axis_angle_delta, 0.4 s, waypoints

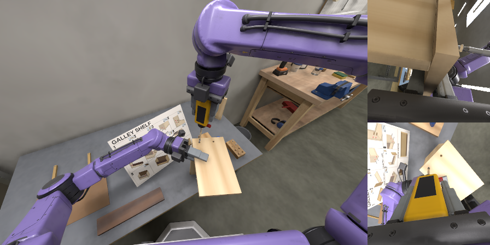R 411 -89 486, 2 -1 -100, -58 -81 0, 46. L 344 -98 316, -48 -88 0, -1 0 100, 19. Base. Camera 126 -6 761, 67 -5 -74, -8 -100 0

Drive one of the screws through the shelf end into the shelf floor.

right position: 0.2 0.0 -1.3; rotation: 0.22 0.91 -0.35 0.9; gripper: 3.6
left position: 0.2 0.0 0.0; rotation: 0.14 0.99 -0.02 0.5; gripper: 0.0
base: 0.0 0.0 0.0
